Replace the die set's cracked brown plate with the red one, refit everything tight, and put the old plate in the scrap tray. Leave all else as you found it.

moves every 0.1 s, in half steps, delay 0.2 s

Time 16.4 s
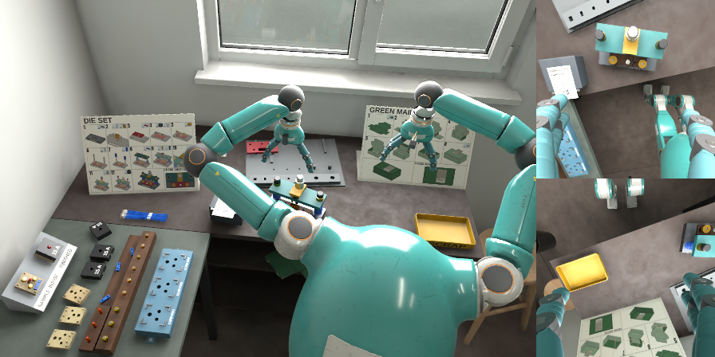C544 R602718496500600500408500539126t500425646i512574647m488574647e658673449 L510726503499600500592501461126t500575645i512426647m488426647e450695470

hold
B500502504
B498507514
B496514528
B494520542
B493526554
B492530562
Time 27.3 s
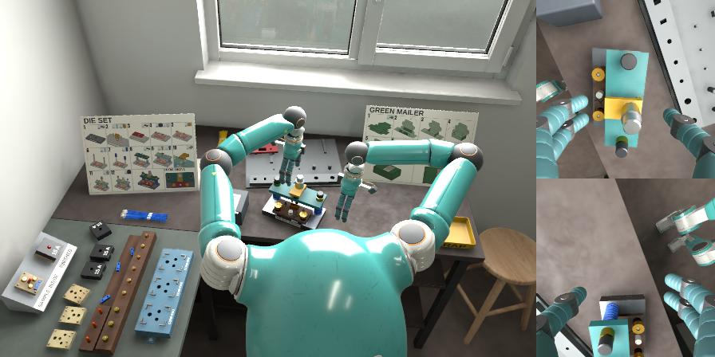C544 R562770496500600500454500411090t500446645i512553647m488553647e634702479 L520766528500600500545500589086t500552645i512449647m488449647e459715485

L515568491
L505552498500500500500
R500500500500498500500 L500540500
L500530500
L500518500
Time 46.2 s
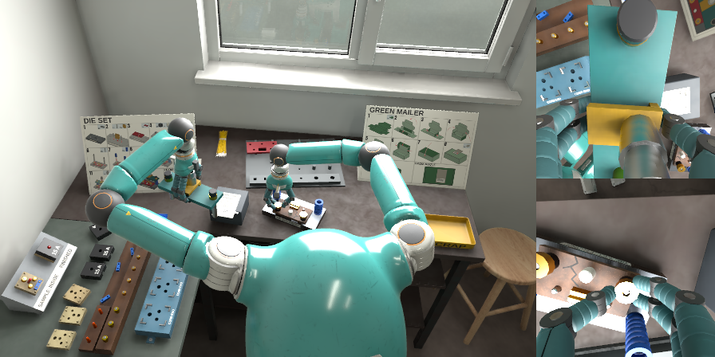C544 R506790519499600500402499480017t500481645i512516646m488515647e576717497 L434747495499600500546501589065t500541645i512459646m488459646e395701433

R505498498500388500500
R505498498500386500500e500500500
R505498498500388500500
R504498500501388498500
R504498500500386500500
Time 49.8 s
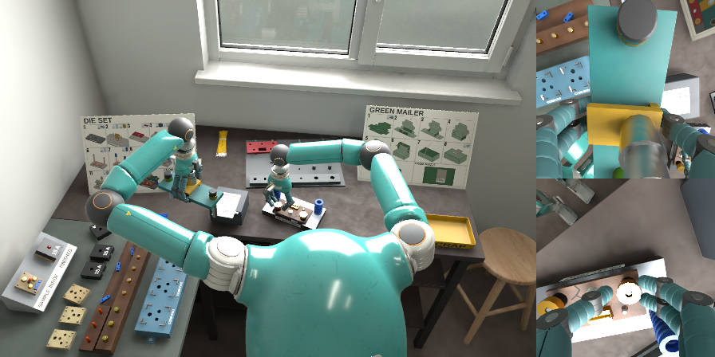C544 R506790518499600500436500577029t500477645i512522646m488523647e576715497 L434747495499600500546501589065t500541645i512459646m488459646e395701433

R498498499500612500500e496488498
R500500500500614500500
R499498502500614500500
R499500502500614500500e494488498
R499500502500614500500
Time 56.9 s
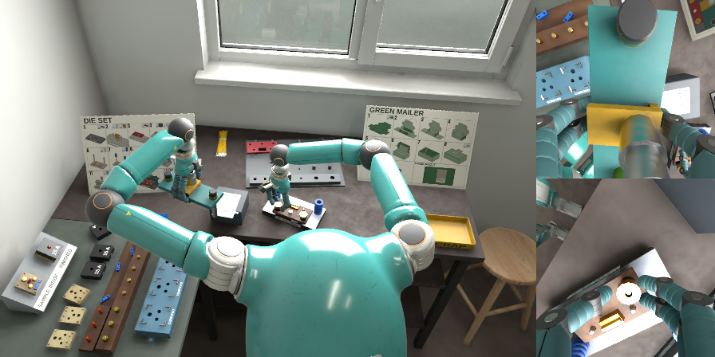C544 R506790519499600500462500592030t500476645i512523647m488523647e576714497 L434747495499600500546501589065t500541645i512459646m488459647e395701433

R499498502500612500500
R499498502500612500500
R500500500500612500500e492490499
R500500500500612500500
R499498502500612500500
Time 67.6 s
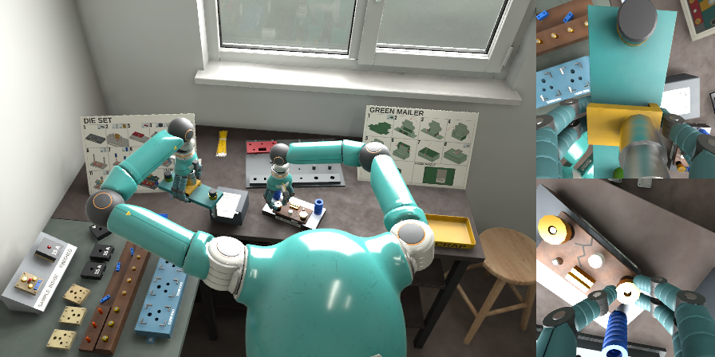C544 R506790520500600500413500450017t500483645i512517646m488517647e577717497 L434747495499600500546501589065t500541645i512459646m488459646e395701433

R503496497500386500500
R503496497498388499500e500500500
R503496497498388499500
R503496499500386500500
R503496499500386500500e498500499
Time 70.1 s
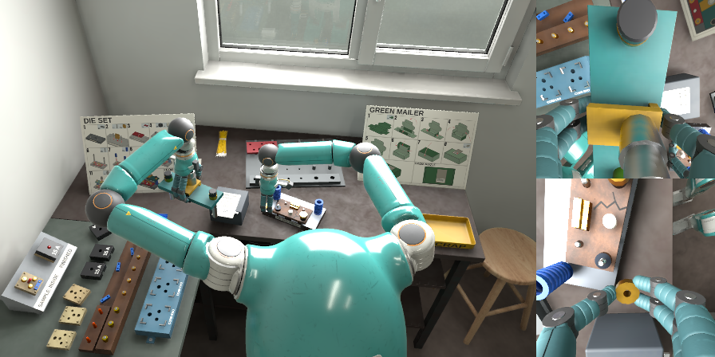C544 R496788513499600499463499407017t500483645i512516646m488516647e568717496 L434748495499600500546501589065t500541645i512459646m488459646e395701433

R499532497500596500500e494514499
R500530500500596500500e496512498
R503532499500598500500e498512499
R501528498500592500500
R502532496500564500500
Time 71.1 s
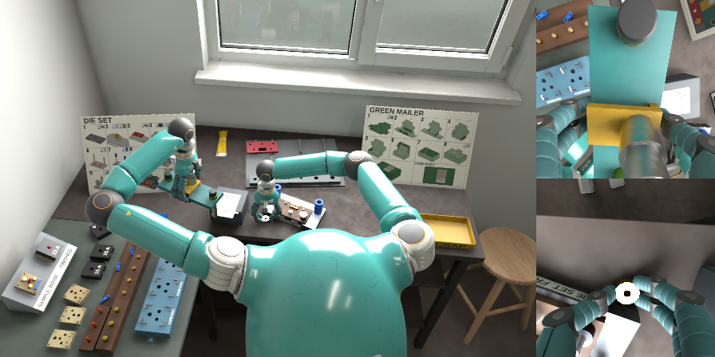C544 R495802512499600500400499502017t500482645i512516646m488516646e565723495 L434747495499600500546501589065t500541645i512459646m488459646e395701433

Rt500506498i500496498m500495498
R501496498t500501500i500499500m500499500
R501494498t500499500i500501500m500501500
R503492499t500498500i500503500m500503500
R502480501t500497500i500504500m500504500
R500466500500506500500t500495500i500505500m500506500
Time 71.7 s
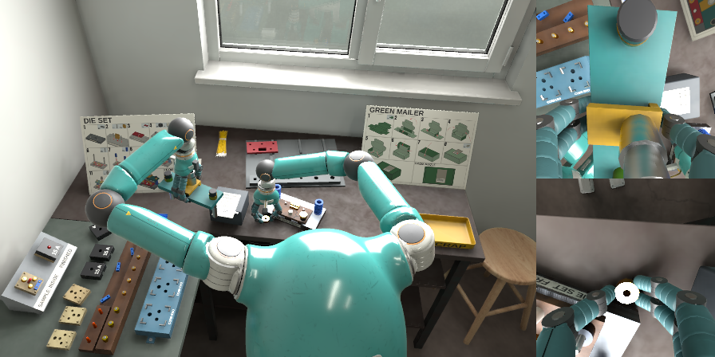C544 R495801512499600500400499501021t500480646i512518647m488518647e565723495 L434747495499600500546501589065t500541645i512459646m488459646e395701433

R501458498500534500500m500504500
R502456496500564500500e504468502
R505454498500582500500e508466501
R513456499500590500500e514464502
R523464497500594500500e523468503
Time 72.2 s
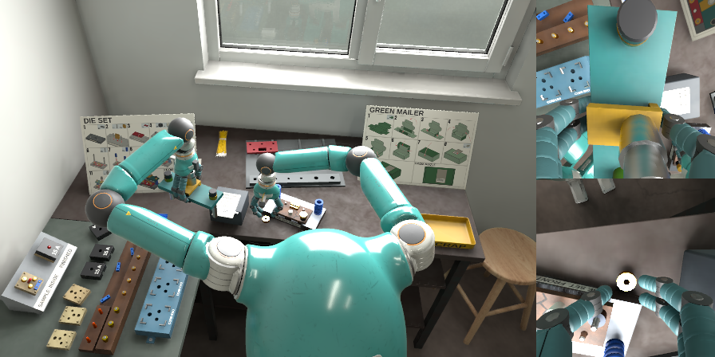C544 R495792512499600500405499532031t500475646i512523647m488523647e567716496 L434747495499600500546501589065t500541645i512459646m488459646e395701433

R535474495500594500500e531472504
R542486494498594499500e540478504
R544492493498594499500e540484504
R546498494498596499500e542486503
R546498494500594500500e543482501
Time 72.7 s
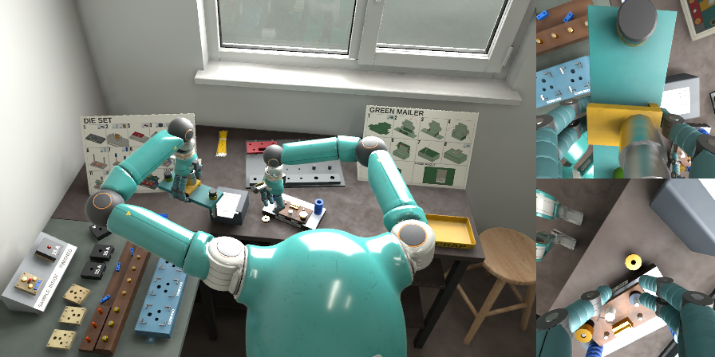C544 R504784511499600500471500596031t500475646i512523647m488523647e576709496 L434747495499600500546501589065t500541645i512459646m488459646e395701433

R546498494501594498500e539482499
R544496493499594497500e536482498
R546496494498596499500e538482497
R546498494500594500500e541482496
R547500492500594500500e539484495
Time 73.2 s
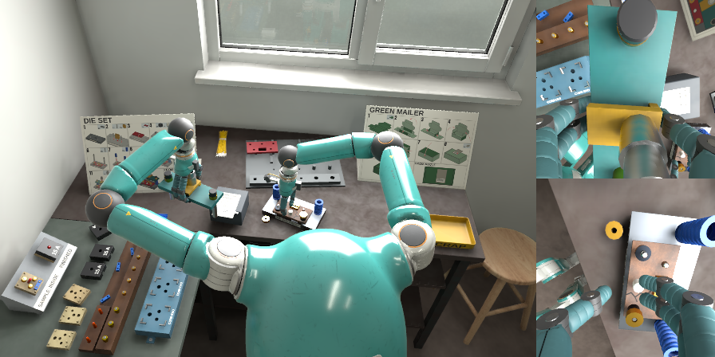C544 R516784510500600500554500584031t500475646i512523647m488523647e587704496 L434747495499600500546501589065t500541645i512459646m488459646e395701432

R544498493500592500500e535482493
R539494495500584500500
R535498493498572499500
R521500496500542500500
hold
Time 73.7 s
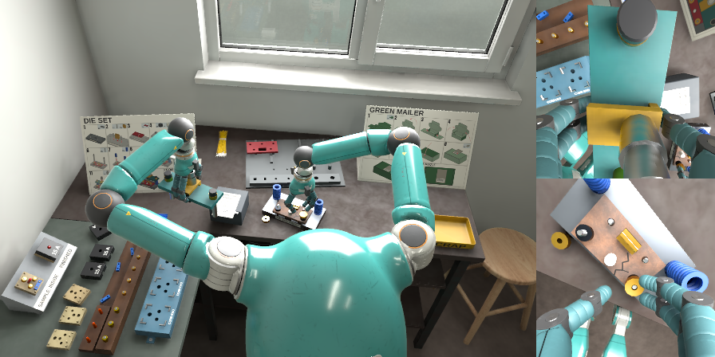C544 R526784508499600500597501526031t500475646i512523647m488523647e597700494 L434747495499600500546501589065t500541645i512459646m488459646e395701433

hold
R500498500
hold
hold
R501508498500502500500
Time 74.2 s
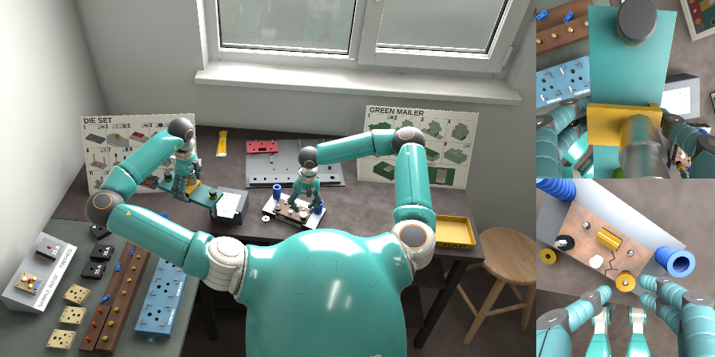C544 R528784508499600500599501514031t500475646i512523647m488523647e597700494 L434747495499600500546501589065t500541645i512459646m488459646e395701433

R501518498500504500500
R500524500
R500526500500502500500
R501524498500502500500
R501518498
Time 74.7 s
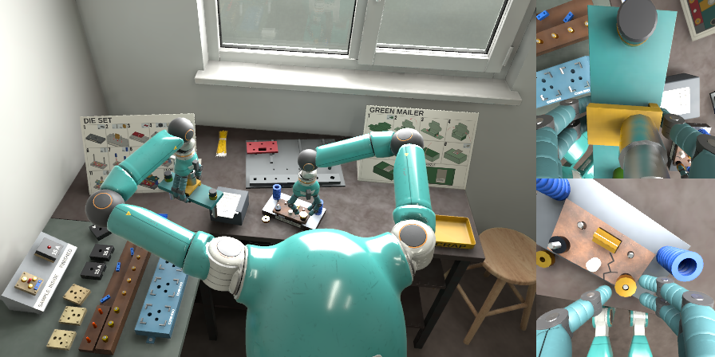C544 R528788508499600500599501512031t500475646i512523647m488523647e597703495 L434747495499600500546501589065t500541645i512459646m488459646e395701433

R501510498
hold
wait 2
Rt500506500i500495500m500495500
R502498501500498500500
R502498501500492500500t500506500i500495500m500495500
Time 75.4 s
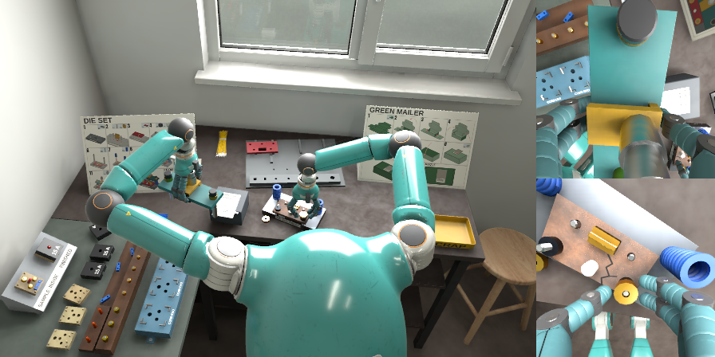C544 R528791508499600500599501511031t500475646i512523647m488523647e596704495 L434747495499600500546501589065t500541645i512459646m488459646e395701433

R501498498500482500500t500501499i500495500m500494500
R501500498500452500500i500495500m500494500e500500500
R501500498500420500500i500495500m500500499
R499498497500400500500t500503499i500499499m500498499
R500498496499390502500t500509497i500495498m500495498e502506501
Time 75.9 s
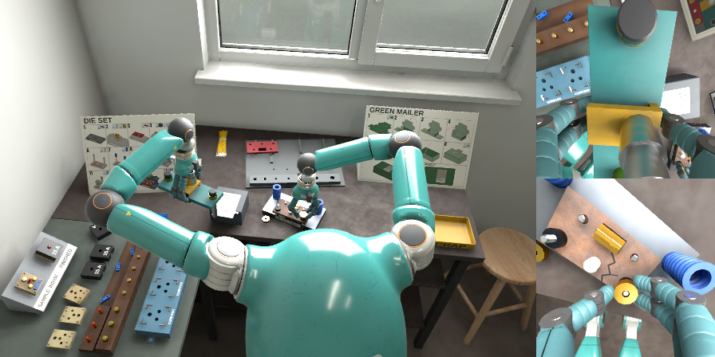C544 R528791508500600500593501536021t500478646i512516647m488517647e596705496 L434747495499600500546501589065t500541645i512459646m488459646e395701433

R502500496499386502500t500514495i500490496m500489497
R502500496501388503500t500514495i500488496m500488496
R502498496502388501500e504504500
R502498496500388500500
R502498496500386500500t500514495i500487495m500488496
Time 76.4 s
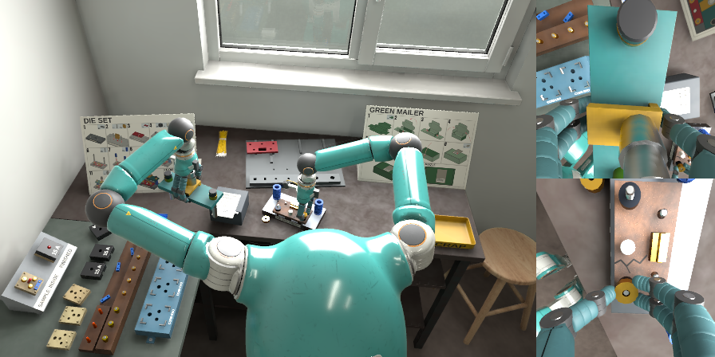C544 R528791508499600500519500598017t500482645i512515647m488516646e597707496 L434747495499600500546501589065t500541645i512459646m488459646e395701433

R503498497499386502500t500515494m500487495e502506501
R503498497499386502500
R503498497500388500500
R503498497500386500500e500502500
R503498497500386500500
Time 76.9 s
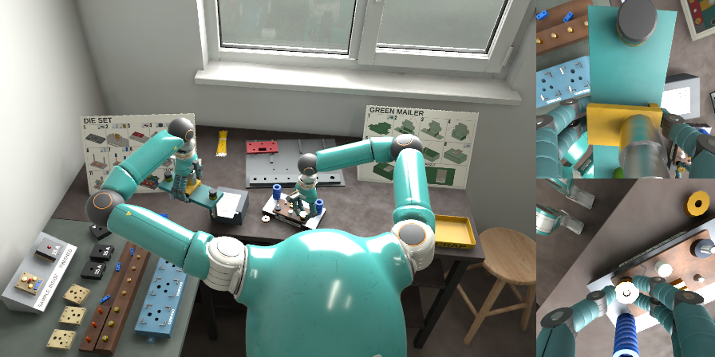C544 R528791508499600500424499566017t500482645i512516647m488516647e599709496 L434747495499600500546501589065t500541645i512459646m488459646e395701433

R503498497500388500500
R503498497500388500500
R505500498500386500500e504504500
R505498498500386500500
R505498498500386500500
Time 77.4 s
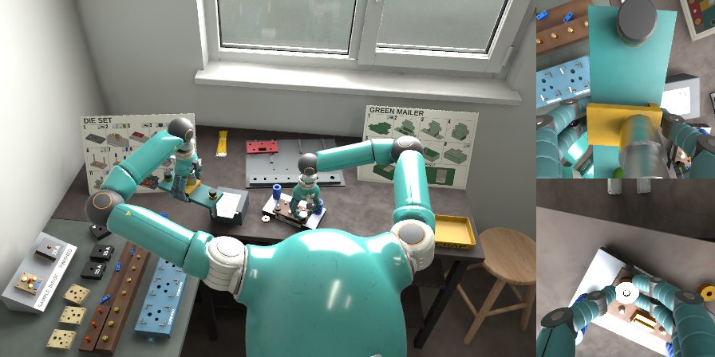C544 R528791508499600500405499468017t500482645i512515647m488516647e599710496 L434747495499600500546501589065t500541645i512459646m488459646e395701433

R504500500500388500500e500502500
R504498500500388500500
R504498500501386498500
R504500500501386498500e497504501
R504498500500388500500
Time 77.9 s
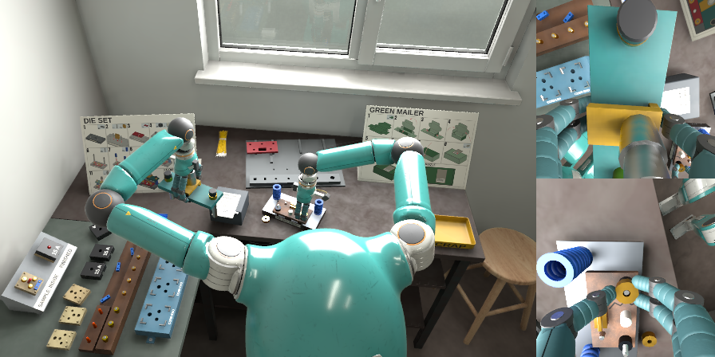C544 R528791508499600500480500402017t500482645i512515647m488516647e600712496 L434747495499600500546501589065t500541645i512459646m488459646e395701433

R504498500500386500500
R502498501500386500500e500502500
R502498501500388500500
R502498501500396500500
R502498501502434501500
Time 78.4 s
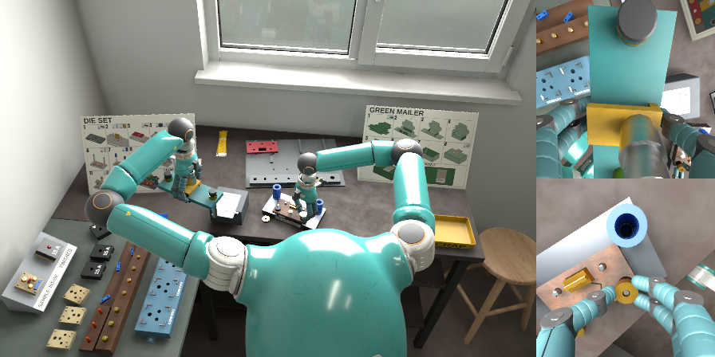C544 R528790508500600499575500434017t500482645i512515647m488516646e599713496 L434747495499600500546501589065t500541645i512459646m488459646e395701433

R502498501502474501500
hold
hold
R502498501500502500500t500511496i500490496m500490497
R502498501500512500500t500504499i500497499m500497499e496492500
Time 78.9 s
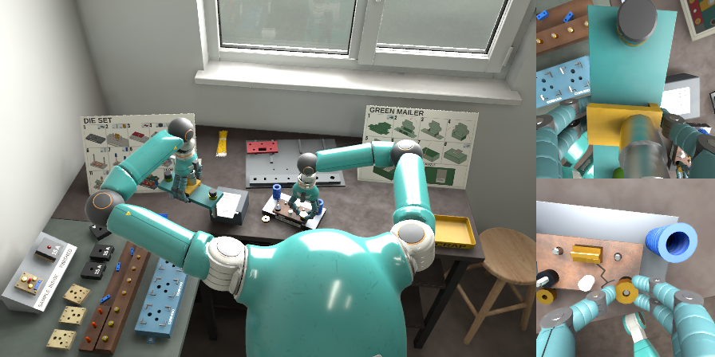C544 R528790508500600500595500468017t500482645i512515647m488516646e600714496 L434747495499600500546501589065t500541645i512459646m488459646e395701433

R504500502500550500500t500499500i500501500m500501500
R504500502500588500500t500498500i500502500m500502500
R504500502500608500500t500497500i500503500m500503500e503494499
R503500499501612498500t500497500i500505500m500503500
R502498496501612498500m500503500
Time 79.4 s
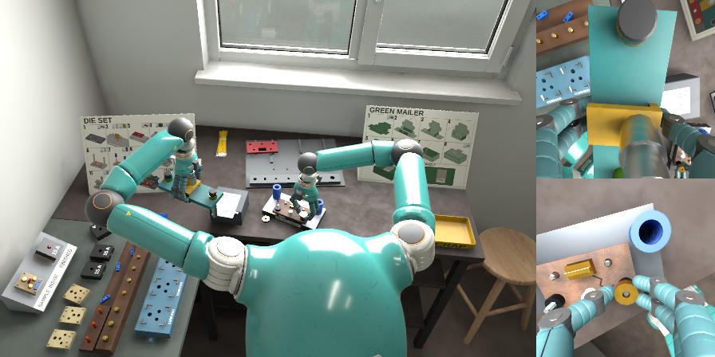C544 R528791509499600500565500424023t500478646i512517647m488519647e600712496 L434747495499600500546501589065t500541645i512459646m488459646e395701433

R502498496500612500500t500500499m500502499e503494499
R503500497500614500500i500503500
R503500497500612500500t500499500m500501500
R503500497500612500500e498492499
R502498496500612500500
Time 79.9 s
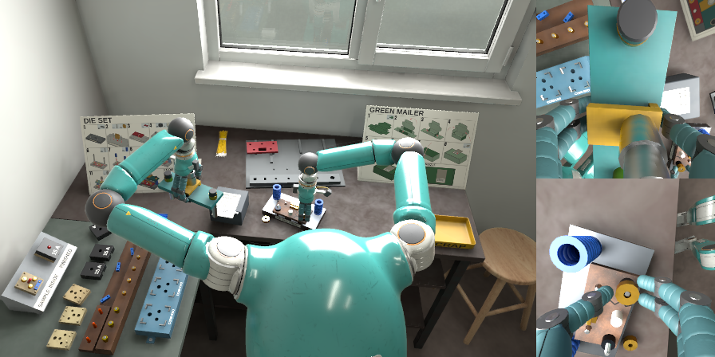C544 R529791508499600500467500406028t500477645i512522647m488522646e600712496 L434747495499600500546501589065t500541645i512459646m488459646e395701433

R502498496500614500500
R501500498498612499500e496494500
R499500497498612499500
R499498497501612498500
R500500496501612498500e496494500
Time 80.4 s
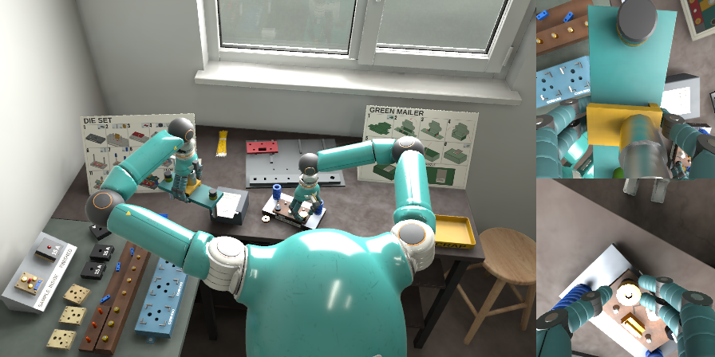C544 R529790508499600499402499480030t500476645i512523647m488523647e599710496 L434747495499600500546501589065t500541645i512459646m488459646e395701433

R499498497500612500500
R499500497500612500500
R498500499500614500500e498492499
R498500499501612498500
R498498499501612498500
